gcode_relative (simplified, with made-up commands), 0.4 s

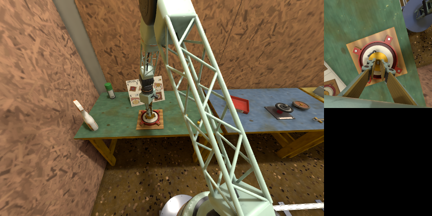R 746 281 85, 0 0 -100, -88 47 0, 18. Camera 62 206 794, 72 -4 -69, -5 -100 0

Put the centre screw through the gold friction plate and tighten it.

G91 G1 X0.1 Y0.0 Z-0.3 A0.0 B0.0 C35.8 S18.0
